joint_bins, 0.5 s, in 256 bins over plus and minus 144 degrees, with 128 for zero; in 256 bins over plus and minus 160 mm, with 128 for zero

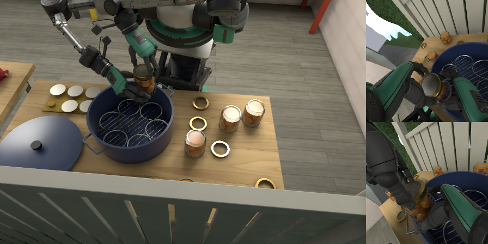R joints 91 75 -82 130 124 -30 20, 418 -43 161, -42 73 -53, 87 49 0, 96, tips 15 -11 123, 24 104 125, 6 105 126, -10 40 66, -22 39 59. L joints 151 1 -102 99 116 -109 154, 410 -37 242, -1 0 -100, -40 -92 0, 65, tips 15 -5 125, 25 -86 125, 6 -85 125, -10 -43 56, -22 -42 51. Torso joints 103. Base. Camera 1028 268 854, -57 -14 -81, -27 96 2

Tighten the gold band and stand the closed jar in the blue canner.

128 128 128 128 128 128 128 207 128 126 128 128 123 128 128 114 128 128 128 128 128 128 128 128 129 129 130 126 129 125 133 128 129 129 128 127 129 128 127 129 128 128 128 128 128 128 128 128 128 128
